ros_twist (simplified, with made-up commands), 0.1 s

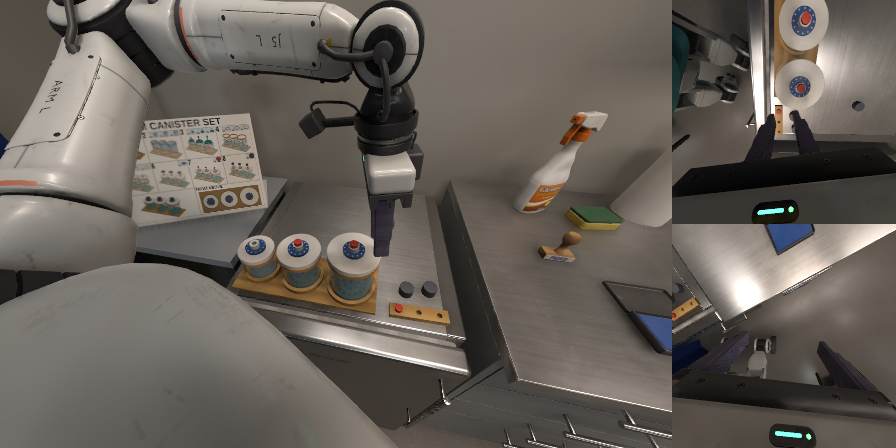R 400 -300 245, 0 0 -100, -11 -99 0, 128. L 383 167 204, 6 -7 -100, 77 63 0, 31. Base. Head 40 42. Camera 134 54 478, 57 48 -67, 64 -76 0

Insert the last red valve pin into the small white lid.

right_twist: {linear: {x: 0.000, y: 0.000, z: 0.000}, angular: {x: 0.00, y: 0.00, z: 0.00}}
right_gripper: {position: 0.128}
left_twist: {linear: {x: 0.045, y: -0.147, z: -0.176}, angular: {x: -0.10, y: -0.10, z: 0.15}}
left_gripper: {position: 0.031}
cmd_vel: {linear: {x: 0.000, y: 0.000}, angular: {z: 0.00}}
head: {pan: 0.00, tilt: 0.00}
